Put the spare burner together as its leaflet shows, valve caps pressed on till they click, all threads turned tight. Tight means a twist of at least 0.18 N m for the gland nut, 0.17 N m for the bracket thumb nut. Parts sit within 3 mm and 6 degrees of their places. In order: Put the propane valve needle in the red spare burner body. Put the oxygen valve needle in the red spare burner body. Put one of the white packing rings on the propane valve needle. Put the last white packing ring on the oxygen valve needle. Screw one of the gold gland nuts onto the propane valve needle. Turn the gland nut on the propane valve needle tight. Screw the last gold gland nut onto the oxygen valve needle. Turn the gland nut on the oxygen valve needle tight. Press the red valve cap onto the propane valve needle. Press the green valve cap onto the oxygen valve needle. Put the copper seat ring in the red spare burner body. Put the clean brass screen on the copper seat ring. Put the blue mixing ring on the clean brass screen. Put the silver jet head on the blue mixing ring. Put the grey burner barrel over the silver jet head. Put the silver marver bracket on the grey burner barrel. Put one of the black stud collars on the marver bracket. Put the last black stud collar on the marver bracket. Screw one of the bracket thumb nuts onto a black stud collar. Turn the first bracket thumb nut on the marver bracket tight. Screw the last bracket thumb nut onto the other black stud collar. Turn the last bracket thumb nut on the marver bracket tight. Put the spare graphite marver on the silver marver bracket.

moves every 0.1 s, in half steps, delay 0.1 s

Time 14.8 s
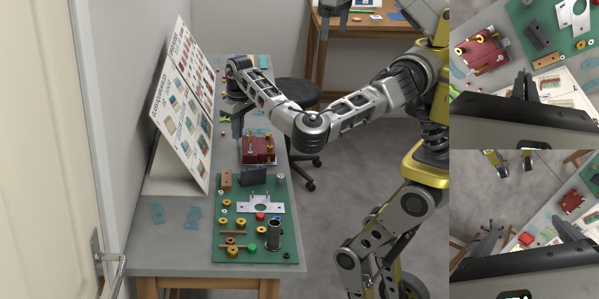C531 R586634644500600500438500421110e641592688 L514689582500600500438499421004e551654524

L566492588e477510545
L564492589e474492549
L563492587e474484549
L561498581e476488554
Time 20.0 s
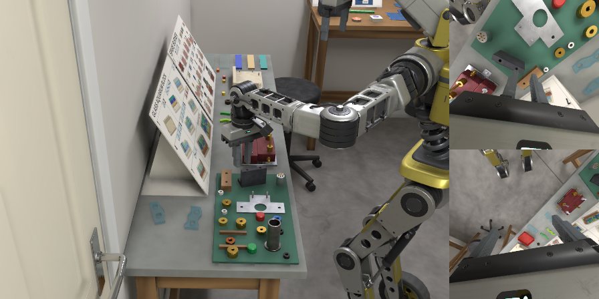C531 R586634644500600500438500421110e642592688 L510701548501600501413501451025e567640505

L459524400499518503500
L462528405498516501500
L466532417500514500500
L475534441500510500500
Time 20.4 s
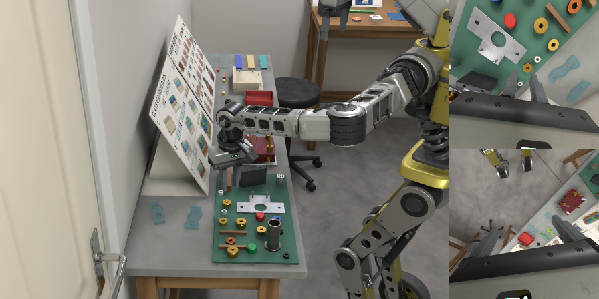C531 R586634644500600500438500421110e642592688 L503707531500600501408501460025e569638504

L485534467
L495528487498502501500
L499518496
hold
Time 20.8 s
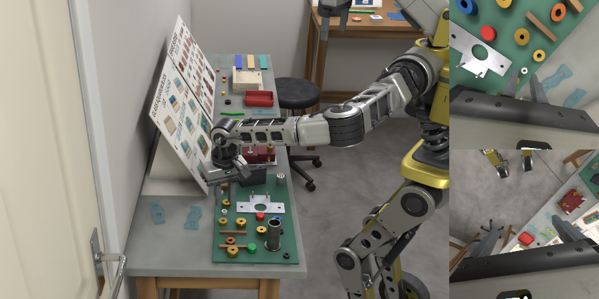C531 R586634644500600500438500421110e642592688 L502713526500600500407500462025e568639504

hold
hold
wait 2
L500514500
L500528500
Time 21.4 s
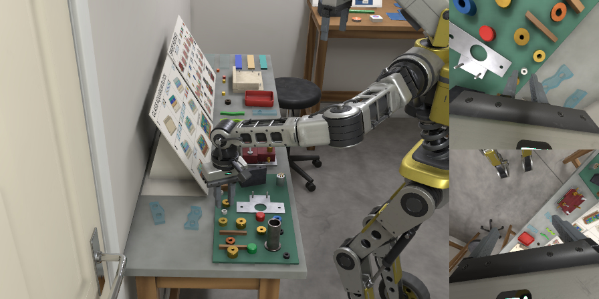C531 R586634644500600500438500421110e642592688 L502714526500600500407500462025e567640505

L500532500
L501526502
L501516502
hold
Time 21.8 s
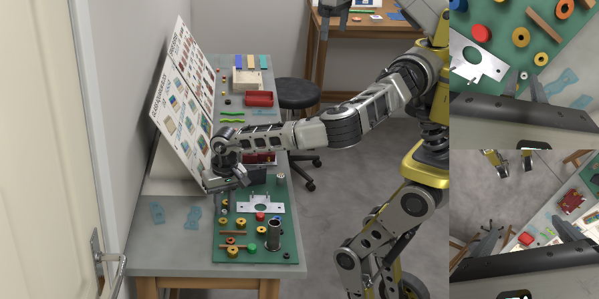C531 R586634644500600500438500421110e642592688 L502719527500600500407500462025e566641505

hold
L500500500501500502475
hold
L502500499500500500500
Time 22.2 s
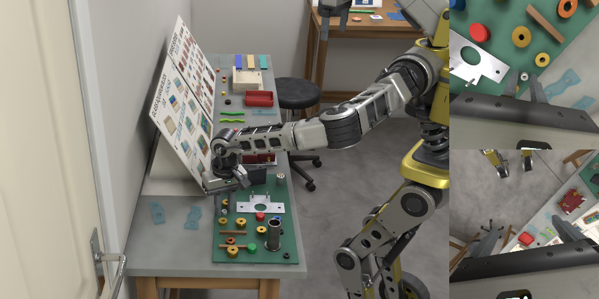C531 R586634644500600500438500421110e642592688 L502720527500600500407500462013e567641505

hold
hold
hold
L498484501
L498464501
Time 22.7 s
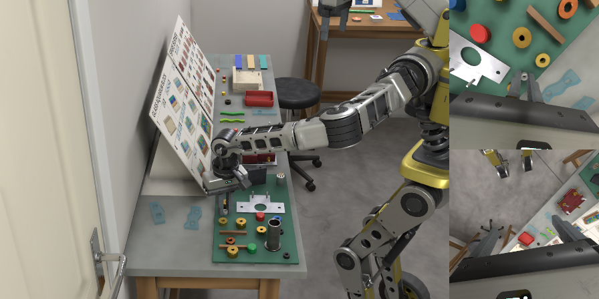C531 R586634644500600500438500421110e642592688 L502719527500600500407500462013e567641505

L503438507
L509422518
L523426543
L537442569e508496493
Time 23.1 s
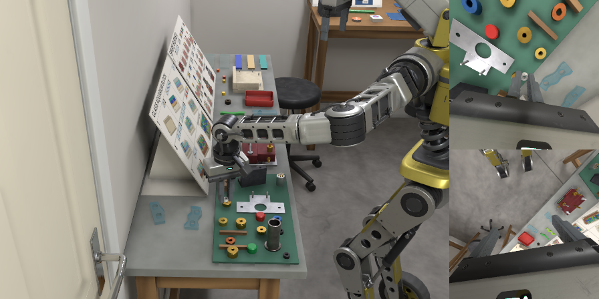C531 R586634644500600500438500421110e642592688 L503705529499600500407499462013e570637503

L544462588e501506497
L548476597
L551484600
L551486600
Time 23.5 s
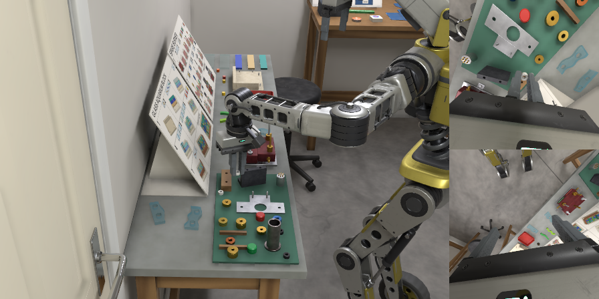C531 R586634644500600500438500421110e642592688 L513698548499600500407499462013e569639504

L551486600
L551486598
L551486598
L549484599
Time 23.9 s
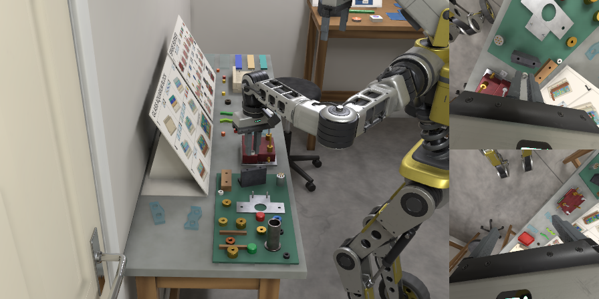C531 R586634644500600500438500421110e641592688 L524695570499600500407499462013e561643510

L547486595
L544486588
L538490571
L526492552e475510540
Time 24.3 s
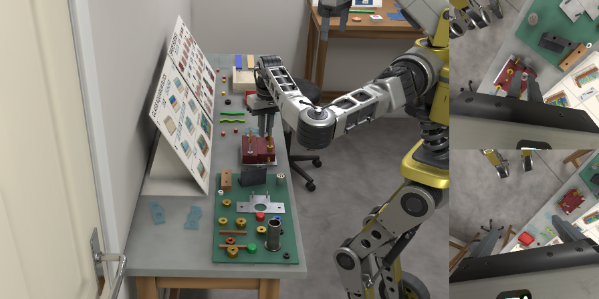C531 R586634644500600500438500421110e642592688 L534691590499600500407499462013e552650522

L514496531
L508498516
L505500507
hold
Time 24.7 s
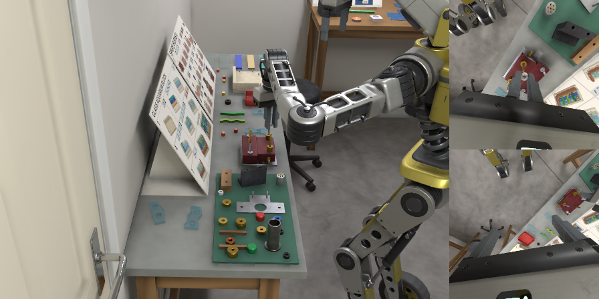C531 R586634644500600500438500421110e642592688 L537691596499600500407500462013e550650526

hold
hold
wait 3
L500510500
L500518500
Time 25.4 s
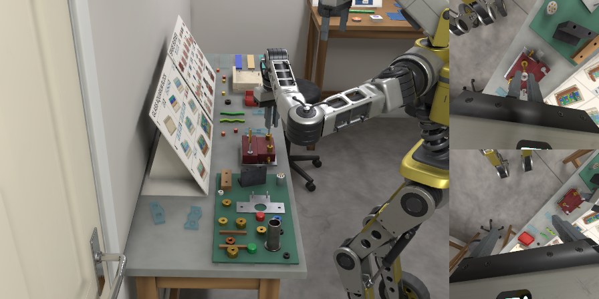C531 R586634644500600500438500421110e642592688 L537692596500600500407500462013e550651526

L499524498
L499526498
L500522500
L498514501
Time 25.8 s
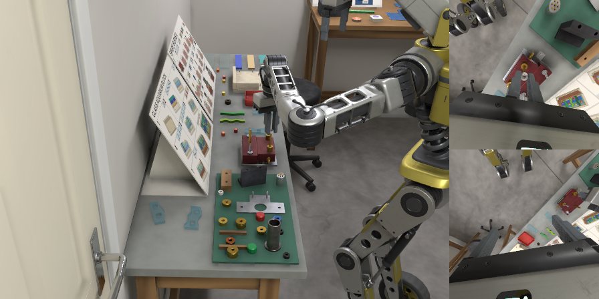C531 R586634644500600500438500421110e642592688 L537696596500600500407500462013e550652525

L498506501
L500502500
hold
hold
L500510500
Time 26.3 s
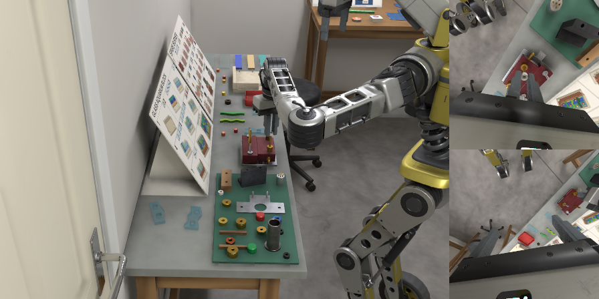C531 R586634644500600500438500421110e642592688 L537697596500600500407500462013e550652525

L500524500
L500538500
L500546500
L500538500
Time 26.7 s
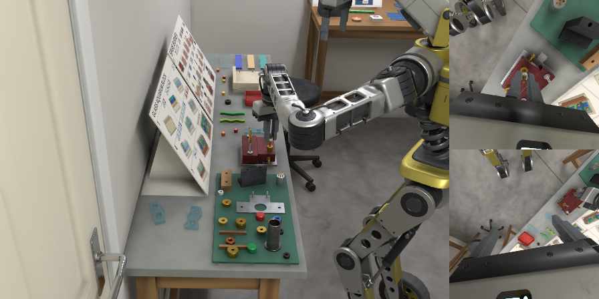C531 R586634644500600500438500421110e642592688 L537705596500600500407500462013e551654525

L500524500500500500510
L500510500500500500508
hold
L500500500
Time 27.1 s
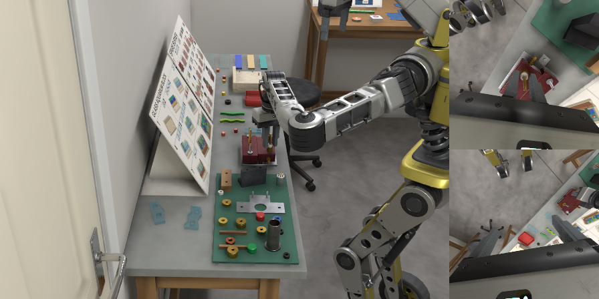C531 R586634644500600500438500421110e642592688 L536708596500600500407500462021e551655525

hold
hold
L500486500
L500470500
L500452500
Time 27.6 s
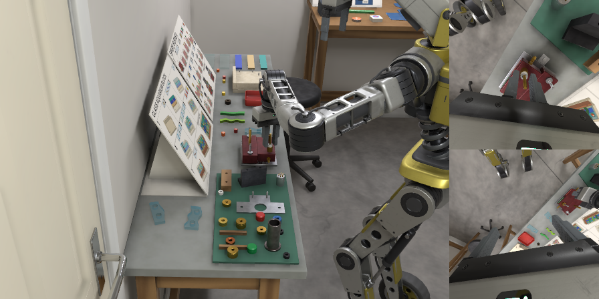C531 R586634644500600500438500421110e642592688 L536705596500600500407500462021e551654525

L500438500499502498500
L497430497499508498500
L493430492500516500503
L482446475500522500500
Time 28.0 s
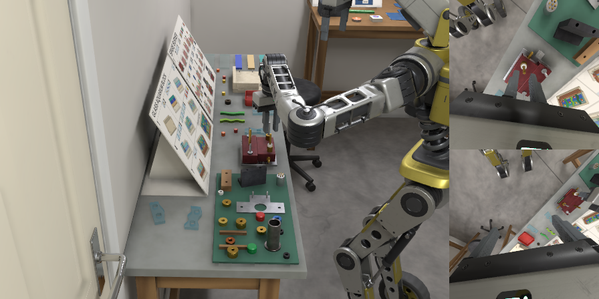C531 R586634644500600500438500421110e642592688 L536691595500600500405500468021e550651525

L467468459500526500500
L455494444500532500500
L450512436500536500500
L447524435500536500500
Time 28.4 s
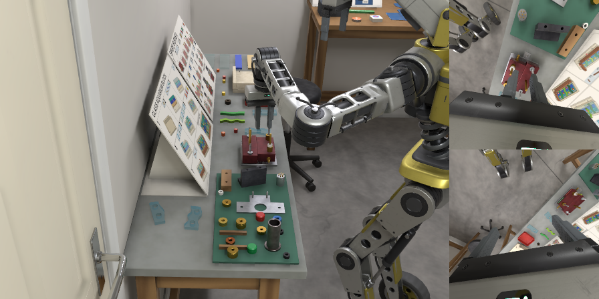C531 R586634644500600500438500421110e642592688 L527688584500600500400500490024e554647518

L447528435498538501500
L447530435499538503500
L446528433501538502500
L446526433500538500500
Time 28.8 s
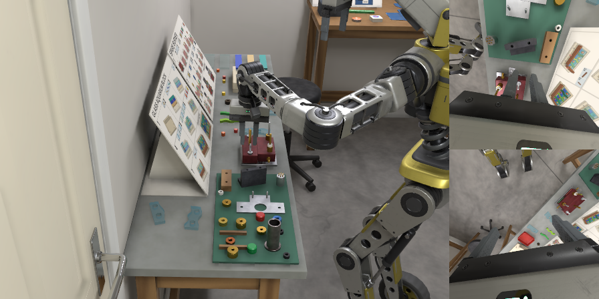C531 R586634644500600500438500421110e642592688 L516694570500600500402500518024e559645512

L447528435500538500500
L448532436501538502500
L450536438501536502500
L457542444498534501500
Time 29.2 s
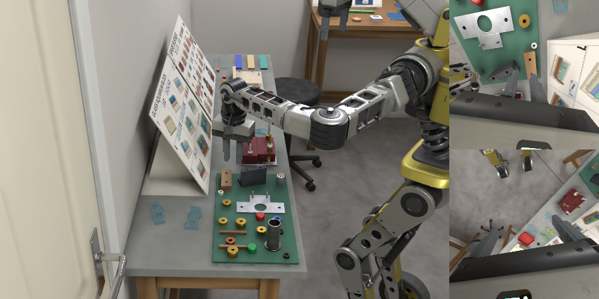C531 R586634644500600500438500421110e642592688 L505701556500600501410500544024e561645510

L463550454498530501500
L476550471501518502500
L488542485501508502500
L496528495
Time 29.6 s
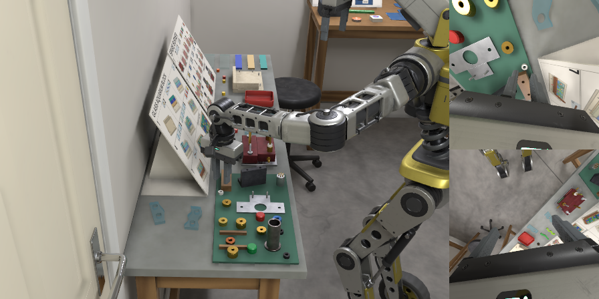C531 R586634644500600500438500421110e642592688 L499711548500600500418500557024e560646511

L498516501
hold
L500502500
hold
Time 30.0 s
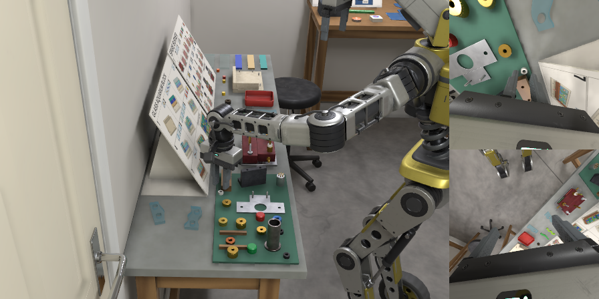C531 R586634644500600500438500421110e642592688 L499713548500600500418500557024e560647512

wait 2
L500514500
L500526500
L502532499
L501528497
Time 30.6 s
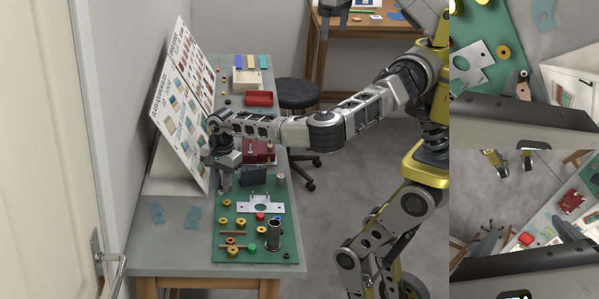C531 R586634644500600500438500421110e642592688 L499718548500600500418500557024e560648512

L499516498
L498504501
hold
L500500500500500500475
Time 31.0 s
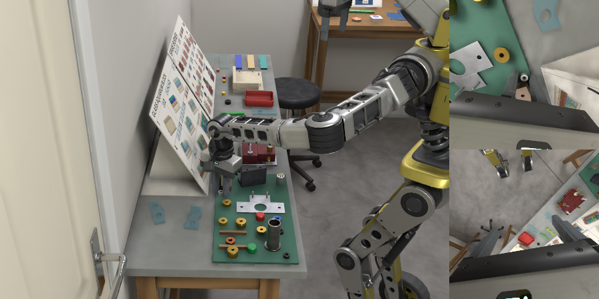C531 R586634644500600500438500421110e642592688 L499720548500600500418500557024e559648512

L500500500
hold
hold
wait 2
L500484500
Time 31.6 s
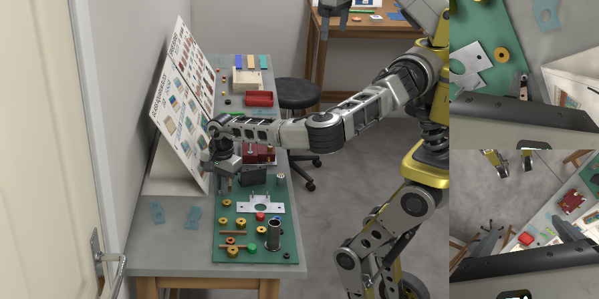C531 R586634644500600500438500421110e642592688 L499720548500600500418500557013e559648512

L501464502
L505438507
L511420517
L525422542
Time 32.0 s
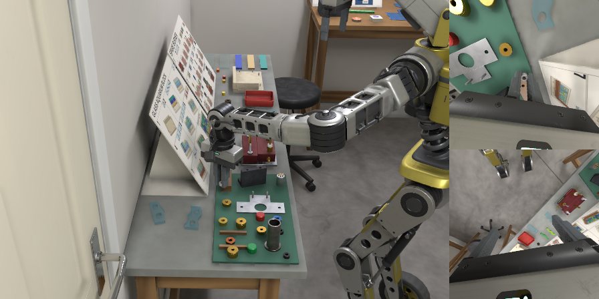C531 R586634644500600500438500421110e642592688 L501705551500600500418499557013e561646511

L538438567
L549458584
L555474593e478504521
L556480596
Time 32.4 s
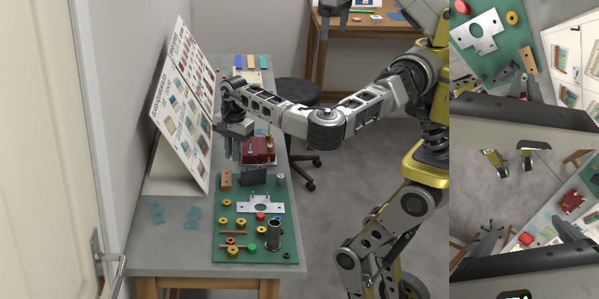C531 R586634644500600500438500421110e642592688 L510697567500600500418500557013e558646513

L556480596
L556482596
L554480595
L555480594
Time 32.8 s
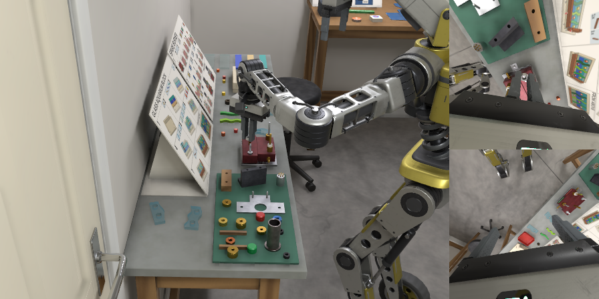C531 R586634644500600500438500421110e642592688 L522693587500600500418500557013e552650523

L555480594
L552482591
L547484585e472508571
L538494567
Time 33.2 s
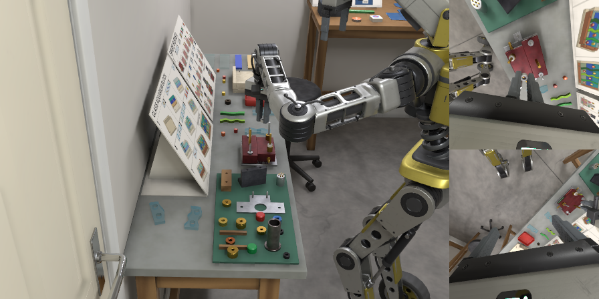C531 R586634644500600500438500421110e642592688 L534689609500600500418500557013e544653538

L528502545
L516510524
L505512509
hold
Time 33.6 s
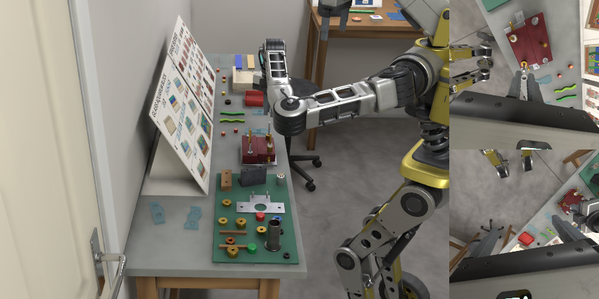C531 R586634644500600500438500421110e642592688 L537690613500600500418500557013e543654544

hold
hold
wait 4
L500510500
L500518500
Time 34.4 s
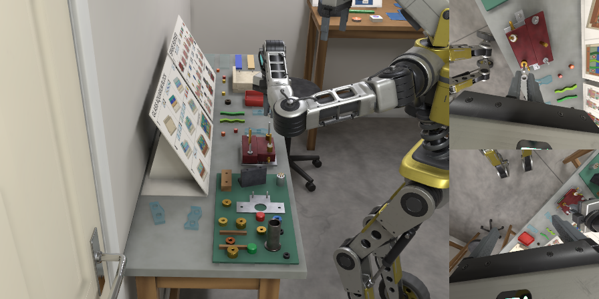C531 R586634644500600500438500421110e642592688 L537691613500600500418500557013e543654543

L500524500
L500526500
L500522500
L500514500
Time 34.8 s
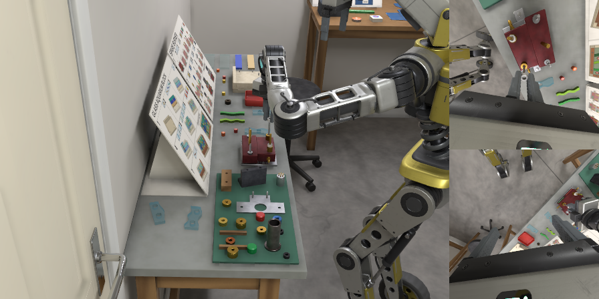C531 R586634644500600500438500421110e642592688 L537696613500600500418500557013e544656543

L500506500
L500502500
hold
hold
L500510500
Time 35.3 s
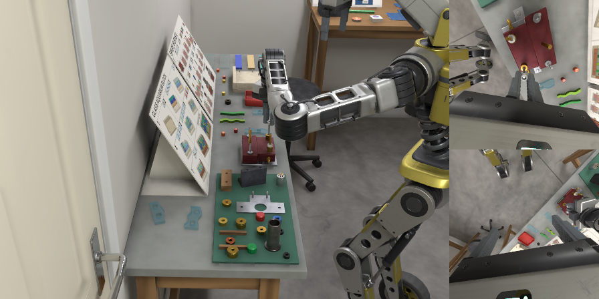C531 R586634644500600500438500421110e642592688 L537697613500600500418500557013e544657543

L500524500
L500538500
L500546500
L500538500
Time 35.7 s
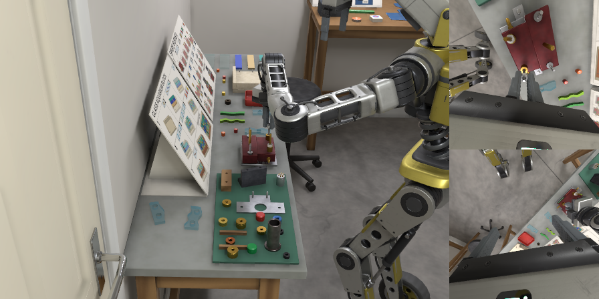C531 R586634644500600500438500421110e642592688 L537703613500600500418500557013e544659542

L500524500500500500510
L500510500500500500508
L500504500
hold
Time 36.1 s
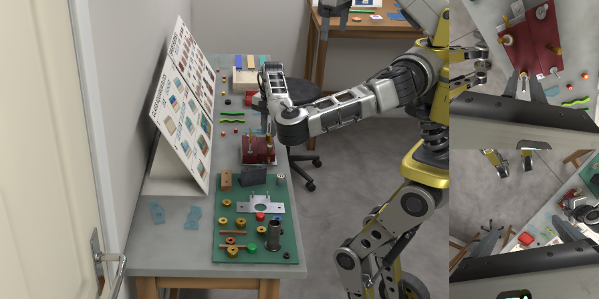C531 R586634644500600500438500421110e642592688 L537708613500600500418500557021e545660542

hold
hold
L500486500
L500470500
L500452500
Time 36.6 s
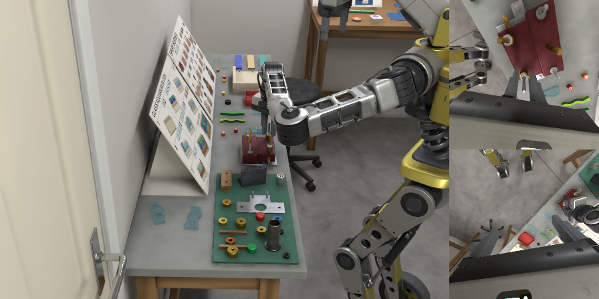C531 R586634644500600500438500421110e642592688 L537706613500600500418500557021e544659542

L499440498
L499436492500498500500
L495440482500494500515
L490458457500486500500
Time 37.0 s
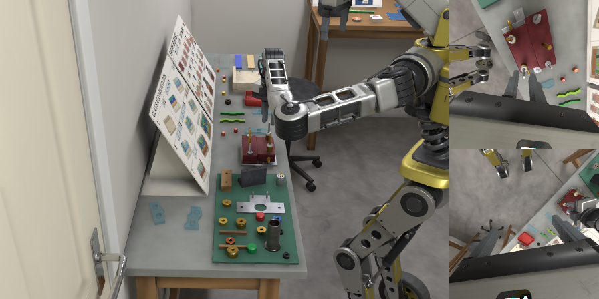C531 R586634644500600500438500421110e642592688 L536693612500600501417500556027e544655542

L482480430499478498500
L478504410499472498500
L476518404500468500500
L477524402498468501500
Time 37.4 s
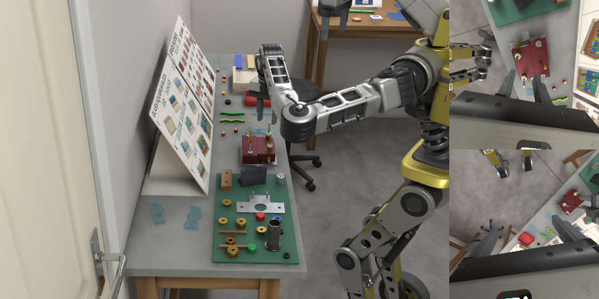C531 R586634644500600500438500421110e642592688 L533691596500600500409500541036e550651525

L477524400498468501500
L475526400500468500500
L475526400500468500500
L477524400500468500500
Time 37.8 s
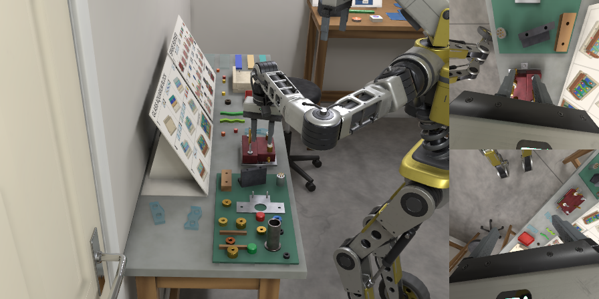C531 R586634644500600500438500421110e642592688 L528696575500600500402500518036e562643509

L475524400500468500500
L477526400500468500500
L475526400500468500500e542474471
L475524400500470500500
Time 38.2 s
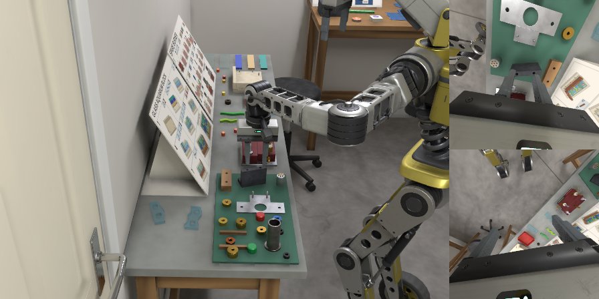C531 R586634644500600500438500421110e642592688 L522702553500600500400500494036e573635501

L475524400498470501500
L477526400498468501500
L477524402500468500500
L479524407500470500500
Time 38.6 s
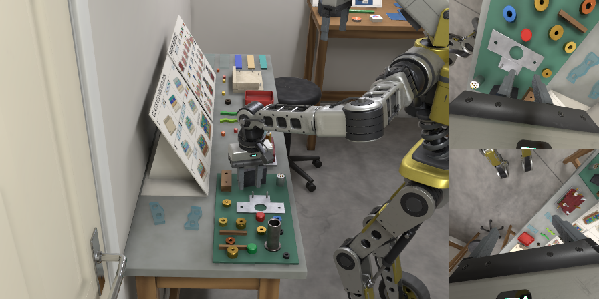C531 R586634644500600500438500421110e642592688 L517708529500600500405500468036e578632498

L480522415498474501500
L483516434498482501500
L488510453
L494508472500496500500
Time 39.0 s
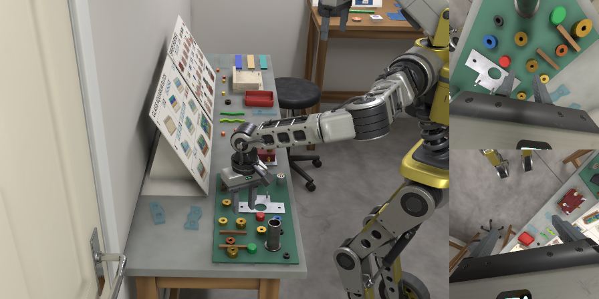C531 R586634644500600500438500421110e642592688 L513711515500600500410500455036e579631498

L497504486
L498502494
hold
hold
